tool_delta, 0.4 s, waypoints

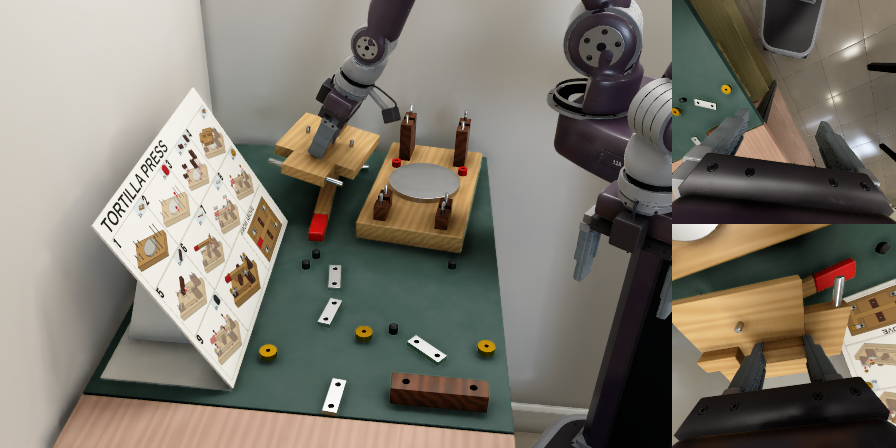R -28 612 1182, -39 91 15, -35 0 -94, 52. L 342 546 676, 0 100 0, 73 0 -68, 94. Base. Camera 1602, 0 56 83, 100 1 0

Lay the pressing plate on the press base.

R622482390497502494490 L500500500500500500500 B500500500
